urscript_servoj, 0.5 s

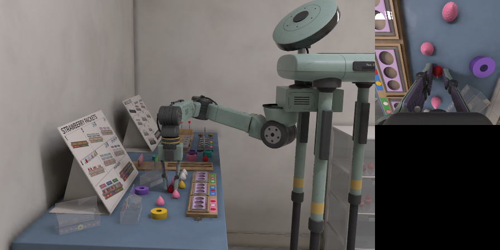R joints 35 101 -84 115 103 -91 -9, 628 177 30, -1 0 -100, 100 0 -1, 22. Torso joints 592. Base. Camera 491 1389 447, 6 -98 -16, -100 -7 1
servoj([0.6058, 1.7618, -1.4643, 2.0004, 1.7938, -1.5873, -0.1639])
rq_move(207)
set_torso([0.592])
set_base([0.000, 0.000, 0.0000])

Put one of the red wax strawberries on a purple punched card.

servoj([0.5400, 1.8421, -1.3658, 1.9606, 1.9048, -1.6509, -0.1082])
rq_move(214)
